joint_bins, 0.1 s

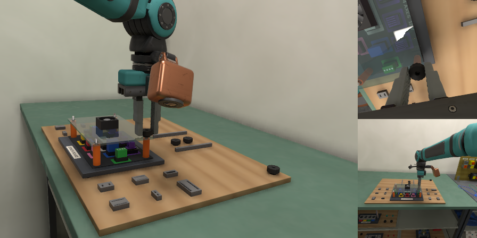R joints -38 -4 111 0 72 112, 493 332 90, 0 0 -100, 96 27 0, 24. Camera 411 -262 256, 24 94 -23, 97 -23 5

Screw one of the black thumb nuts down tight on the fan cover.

128 128 128 128 128 158 31
